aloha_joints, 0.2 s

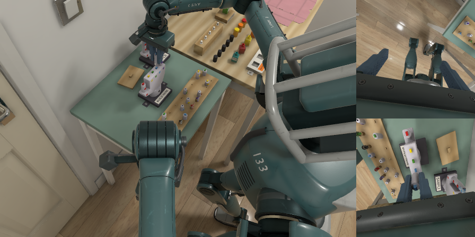R joints 113 59 -104 98 -78 94 -34, 463 -320 189, 0 0 -100, 95 -31 0, 15. L joints 135 45 -98 118 -51 97 -107, 316 156 310, 0 0 -100, 0 -100 0, 110. Torso joints 313. Base. Camera 259 336 877, 9 -53 -84, -97 -25 5
[2.352, 0.791, -1.702, 2.066, -0.886, 1.690, -1.860, 1.00, 1.965, 1.033, -1.813, 1.705, -1.364, 1.644, -0.599, 0.14, 0.313, 0.000, 0.000, 0.000]

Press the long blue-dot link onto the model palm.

[2.352, 0.791, -1.702, 2.066, -0.886, 1.690, -1.860, 1.00, 1.964, 1.033, -1.813, 1.707, -1.365, 1.642, -0.597, 0.00, 0.313, 0.000, 0.000, 0.000]
